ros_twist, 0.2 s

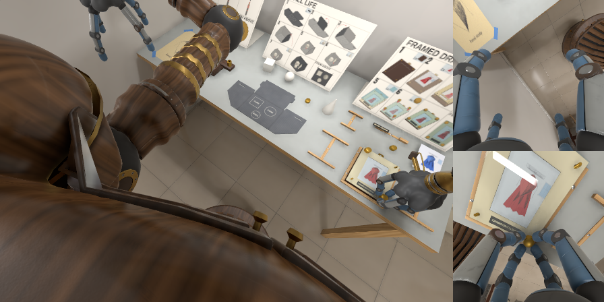R 483 -435 38, 0 0 -100, -46 -89 0, 24, tips 0 -22 180, 23 2 179, -1 21 179, -20 -1 179. L 501 639 318, 0 0 -100, 0 -100 0, 195, tips 0 110 179, 110 0 179, 0 -110 179, -110 0 179. Base. Camera 91 27 733, 38 20 -90, 45 -89 0

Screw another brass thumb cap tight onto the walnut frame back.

right_twist: {linear: {x: 0.002, y: -0.001, z: -0.001}, angular: {x: -0.02, y: 0.00, z: 1.88}}
right_gripper: {position: 0.035}
right_thumb: {thumb_x: 0.000, thumb_y: -0.023, thumb_z: 0.000}
right_index: {index_x: 0.030, index_y: -0.004, index_z: -0.002}
right_middle: {middle_x: 0.005, middle_y: 0.025, middle_z: 0.000}
right_ring: {ring_x: -0.028, ring_y: 0.002, ring_z: -0.002}
left_twist: {linear: {x: 0.000, y: 0.000, z: 0.000}, angular: {x: 0.00, y: 0.00, z: 0.00}}
left_gripper: {position: 0.195}
left_thumb: {thumb_x: 0.000, thumb_y: 0.000, thumb_z: 0.000}
left_index: {index_x: 0.000, index_y: 0.000, index_z: 0.000}
left_middle: {middle_x: 0.000, middle_y: 0.000, middle_z: 0.000}
left_ring: {ring_x: 0.000, ring_y: 0.000, ring_z: 0.000}
cmd_vel: {linear: {x: 0.000, y: 0.000}, angular: {z: 0.00}}
